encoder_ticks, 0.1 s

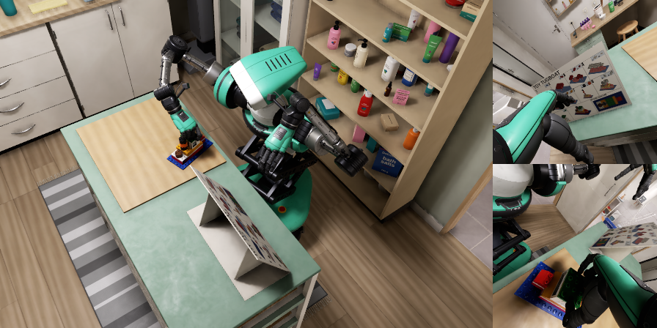R joints -11 124 54 110 149 -71 -51, 435 -137 100, 0 -3 -100, -5 100 -3, 37, tips 15 11 109, 15 82 109, 6 45 65, -10 42 58, -22 41 53. L joints 154 65 -71 105 99 -113 43, 418 275 275, 1 1 -100, -100 0 -1, 96, tips 15 12 123, 21 -106 124, 4 -106 125, -13 -107 122, -28 -104 102. Torso joints 77. Base. Camera 1204 820 1412, -48 -41 -78, -66 75 1
1920,3462,2661,3300,3744,1242,1466,37,15,11,109,15,82,109,6,45,65,-10,42,58,-22,41,53,3795,2783,1242,3247,3172,767,2534,96,15,12,123,21,-106,124,4,-106,125,-13,-107,122,-28,-104,102,77,0,0,2048

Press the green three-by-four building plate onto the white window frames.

1919,3464,2663,3294,3751,1235,1465,37,15,10,110,15,82,110,6,45,64,-10,42,58,-21,41,53,3798,2780,1243,3243,3171,765,2533,96,15,12,123,21,-106,124,4,-106,125,-13,-107,122,-28,-104,102,76,0,0,2048
